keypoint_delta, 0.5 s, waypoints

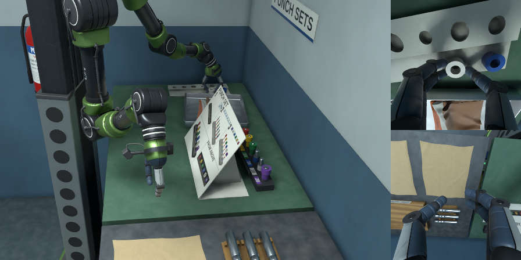R -78 699 843, 0 100 0, -29 0 96, 34, tips 0 -26 146, 12 25 147, -12 25 147. L 132 951 1993, 0 100 0, 100 0 -8, 31, tips 0 25 145, 12 -24 147, -12 -22 147. Base. Camera 1798, 2 52 85, 100 -4 0

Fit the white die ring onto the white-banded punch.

R500500500501500496499500504t500500500i500500500m500500500 L500500500483500501518500498t500492498i500507499m500505498 B500500500
